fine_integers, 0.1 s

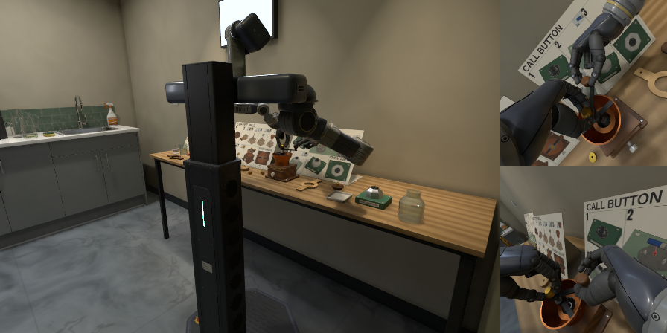R 599 49 184, -27 83 -50, 95 30 -1, 23, tips 16 30 123, 23 68 125, 6 68 125, -10 40 63, -21 39 57. L 545 108 187, -1 0 -100, -91 42 1, 16, tips 16 -32 124, 24 -63 125, 6 -62 125, -10 -43 56, -22 -42 51. Base. Camera -741 -614 473, 78 57 -27, 59 -81 -3
59862,4925,18436,-12900,-17617,-7404,2272,1617,3018,12290,2345,6776,12476,623,6805,12458,-990,4007,6281,-2095,3923,5660,54528,10773,18744,16960,-26403,-117,1579,1579,-3170,12396,2366,-6286,12506,646,-6213,12490,-1028,-4300,5565,-2211,-4192,5112,0,0,0

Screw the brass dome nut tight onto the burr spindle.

59990,4964,18452,-12862,-17632,-7391,3279,1417,2118,12490,2341,6937,12605,620,6902,12534,-992,4009,6522,-2097,3924,5878,54591,10735,18870,12252,-28914,7,109,1626,-4424,12019,2267,-5708,12322,633,-5550,12217,-1075,-4250,5573,-2172,-4194,5130,17,5,-1
